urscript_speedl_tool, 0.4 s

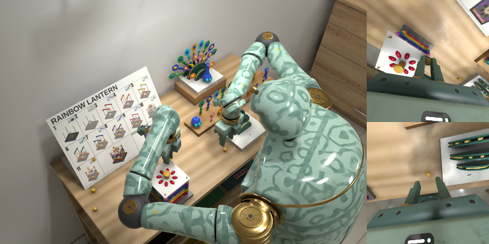R 168 1090 851, 0 100 0, 72 0 70, 39. L -52 1030 721, 0 100 0, 43 0 90, 15. Base. Camera 1166, 0 76 65, 100 0 0

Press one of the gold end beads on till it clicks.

speedl(in_tool([0.000, 0.000, 0.000, 0.00, 0.00, 0.00]), a=5) # right
rq_move(164) # right
speedl(in_tool([-0.002, 0.001, 0.002, 0.00, 0.00, 0.00]), a=5) # left
rq_move(197) # left
set_base([0.000, 0.000, 0.000])
